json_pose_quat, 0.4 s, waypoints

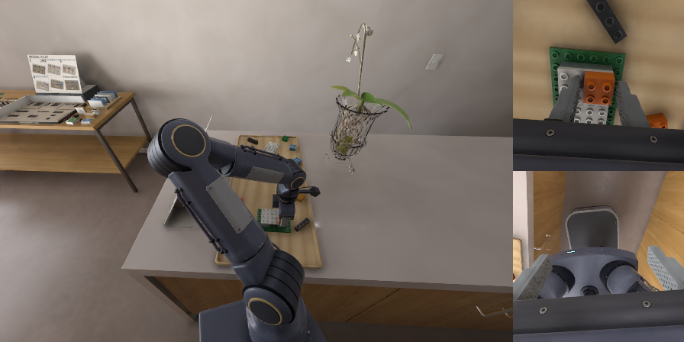R 368 -77 446, 0 0 -100, 0 -100 0, 110. L 182 444 57, 0 0 -100, -30 -95 0, 40. Base. Head 76 44. Camera -9 81 678, 17 70 -70, 97 -24 0
{"right": {"position": [0.368, -0.077, 0.446], "rotation": [0.001, 1.000, 0.000, -0.001], "gripper": 0.110}, "left": {"position": [0.182, 0.444, 0.057], "rotation": [0.001, -0.988, 0.152, 0.000], "gripper": 0.040}, "base": [0.000, 0.000, 0.000], "head": [1.326, 0.769]}

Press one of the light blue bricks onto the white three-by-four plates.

{"right": {"position": [0.367, -0.078, 0.446], "rotation": [0.000, 1.000, 0.000, -0.001]}, "left": {"position": [0.181, 0.444, 0.063], "gripper": 0.038}}
